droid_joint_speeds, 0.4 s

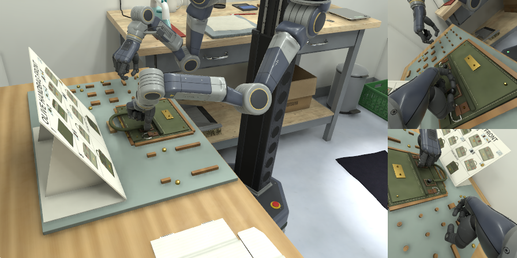R joints 74 17 -52 123 33 -98 -18, 400 -274 73, 0 0 -100, 96 26 0, 11, tips 17 28 106, 18 66 108, 6 43 74, -10 40 66, -22 39 59. L joints -1 53 -33 54 64 -94 -78, 511 -29 24, -1 0 -100, 34 94 -1, 1, tips 10 -35 107, 26 -58 109, 7 -45 70, -10 -42 62, -22 -41 56. Torso joints 554. Base. Camera 1077 735 640, -60 -58 -55, -72 70 4

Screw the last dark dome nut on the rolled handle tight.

[0.00, 0.00, 0.00, 0.00, 0.00, 0.00, 0.00, 0.88, 0.000, 0.000, 0.000, 0.000, 0.000, 0.000, 0.000, 0.000, 0.000, 0.000, 0.000, 0.000, 0.000, 0.000, 0.000, 0.00, 0.00, 0.00, 0.00, 0.00, 0.00, 0.00, 0.95, -0.011, 0.022, 0.003, 0.012, -0.020, 0.005, 0.000, 0.000, 0.000, 0.000, 0.000, 0.000, 0.000, 0.000, 0.000, 0.000, 0.000, 0.000, 0.000]
